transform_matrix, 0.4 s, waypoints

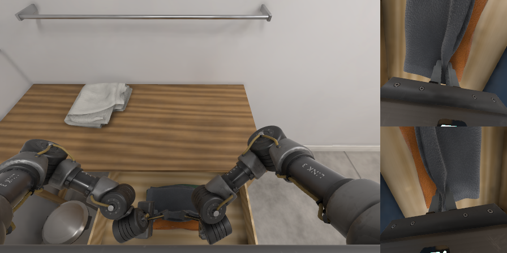R 270 -42 758, 31 14 -94, 95 0 31, 10. L 271 143 757, 30 -14 -94, -95 1 -31, 11. Base. Head 0 52. Camera 125 0 1519, 61 0 -79, 0 -100 0
right matrix: -0.044 0.949 0.312 0.270 0.990 -0.001 0.142 -0.042 0.135 0.315 -0.940 0.758; gripper: 0.010
left matrix: -0.055 -0.951 0.305 0.271 -0.990 0.012 -0.141 0.143 0.130 -0.309 -0.942 0.757; gripper: 0.011
base: 0.000 0.000 0.000
head: 0.000 0.909

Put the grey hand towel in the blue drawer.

right matrix: -0.039 0.949 0.312 0.269 0.990 -0.005 0.140 -0.042 0.135 0.314 -0.940 0.758; gripper: 0.050
left matrix: -0.054 -0.951 0.306 0.271 -0.990 0.011 -0.141 0.144 0.130 -0.310 -0.942 0.757; gripper: 0.051
